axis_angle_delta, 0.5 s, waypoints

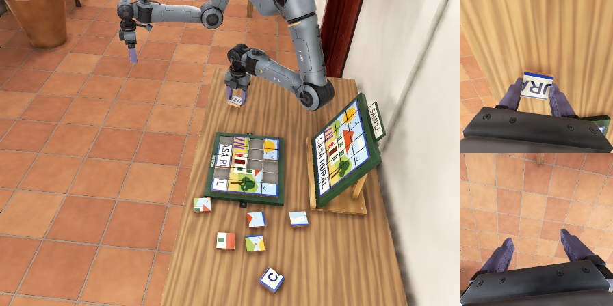R 539 -293 941, 0 0 -100, 0 100 0, 94. L 144 78 900, -1 0 -100, -77 64 0, 54. Base. Camera 518 1326 1873, -19 -68 -71, -97 24 3

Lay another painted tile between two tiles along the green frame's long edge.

right position: 0.0 0.0 0.0; rotation: -1.00 -0.02 -0.04 0.1
left position: 9.0 10.1 0.0; rotation: 0.01 -0.01 1.00 37.6; gripper: 4.4
base: 0.0 0.0 0.0
